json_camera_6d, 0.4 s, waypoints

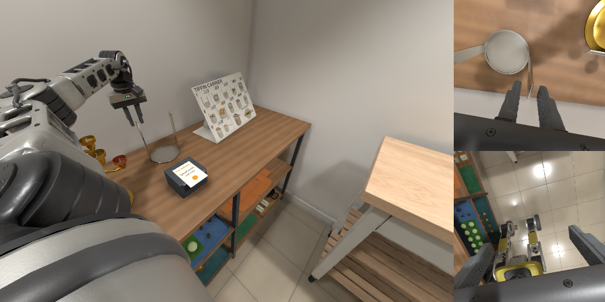R 348 26 61, 0 79 62, 71 43 -56, 110. L -354 -116 645, 0 79 62, -75 41 -53, 24. Base. Head 45 38. Camera 1311, 0 -79 -62
{"right": {"position": [0.348, 0.026, 0.061], "rotation": [0.706, -0.436, 0.558, 0.708, 0.435, -0.556], "gripper": 0.110}, "left": {"position": [-0.354, -0.116, 0.645], "rotation": [0.667, 0.463, -0.584, -0.745, 0.410, -0.526], "gripper": 0.024}, "base": [0.000, 0.000, 0.000], "head": [0.784, 0.663]}

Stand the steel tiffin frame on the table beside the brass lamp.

{"right": {"position": [0.348, 0.026, 0.061], "rotation": [0.706, -0.436, 0.558, 0.708, 0.435, -0.556], "gripper": 0.110}, "left": {"position": [-0.354, -0.085, 0.669], "rotation": [0.668, 0.465, -0.582, -0.745, 0.412, -0.525], "gripper": 0.024}, "base": [0.000, 0.000, 0.000], "head": [0.783, 0.663]}
